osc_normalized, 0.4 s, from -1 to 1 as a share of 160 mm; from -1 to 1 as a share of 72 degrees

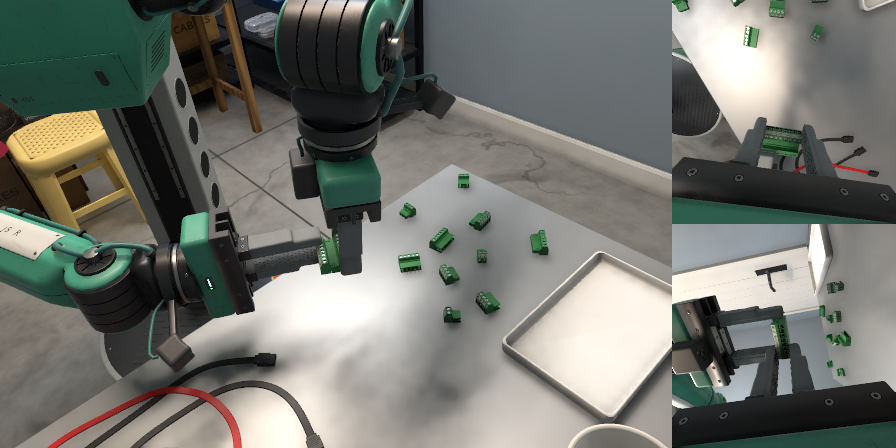R 546 439 112, -19 98 0, -1 0 -100, 14. L 556 476 118, 0 -7 -100, 98 18 -1, 40. Camera 939 515 473, -76 -9 -64, -2 99 -12

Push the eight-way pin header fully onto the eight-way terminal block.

[-0.003, -0.002, 0.002, -0.002, 0.001, -0.003, 1.00, -0.004, 0.026, 0.010, 0.024, 0.009, 0.003, 0.45]
